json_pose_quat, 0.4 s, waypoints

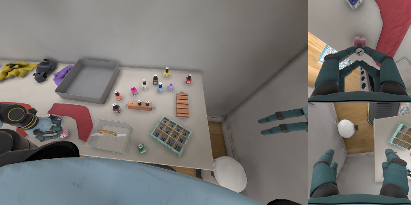R 319 -365 294, 0 0 -100, 0 100 0, 112, tips 19 -66 131, 19 66 131, -19 66 131, -19 -66 131. L 180 507 79, 2 0 -100, 76 -65 1, 14, tips 19 15 131, 19 -15 131, -19 -5 127, -19 5 127. Base. Camera 118 -11 644, 51 14 -85, 23 -97 -2
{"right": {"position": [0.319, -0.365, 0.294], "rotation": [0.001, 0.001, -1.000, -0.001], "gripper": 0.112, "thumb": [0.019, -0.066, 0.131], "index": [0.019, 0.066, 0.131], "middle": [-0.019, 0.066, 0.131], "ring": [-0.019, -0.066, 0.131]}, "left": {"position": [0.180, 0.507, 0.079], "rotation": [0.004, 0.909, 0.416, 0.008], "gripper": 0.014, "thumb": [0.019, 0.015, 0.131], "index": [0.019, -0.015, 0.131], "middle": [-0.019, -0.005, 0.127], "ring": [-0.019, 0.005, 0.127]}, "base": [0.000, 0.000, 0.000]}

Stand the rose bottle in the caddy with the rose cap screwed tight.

{"right": {"position": [0.319, -0.366, 0.294], "rotation": [0.000, 0.001, -1.000, -0.002]}, "left": {"position": [0.181, 0.506, 0.070], "rotation": [0.000, 0.906, 0.423, 0.010], "gripper": 0.000, "thumb": [0.019, -0.003, 0.123], "index": [0.019, 0.014, 0.115], "middle": [-0.019, 0.012, 0.117], "ring": [-0.019, -0.012, 0.117]}, "base": [0.000, 0.000, 0.001]}
